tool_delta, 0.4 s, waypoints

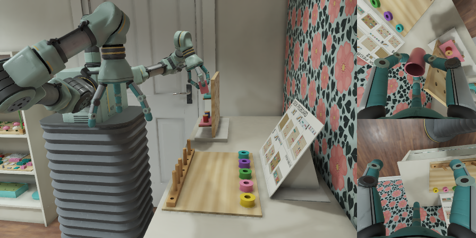R -165 179 721, 0 100 0, 72 0 69, 142, tips 0 -82 147, 71 41 147, -71 41 147. L 109 201 1359, 37 91 -16, -82 41 40, 36, tips 0 26 146, 23 -13 146, -23 -13 145. Base. Camera 530, -1 26 96, 100 5 0

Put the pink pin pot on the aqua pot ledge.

R500500500500500499500t500500500 L391536454502498499486t500489496i485508494m514506495 B500500500
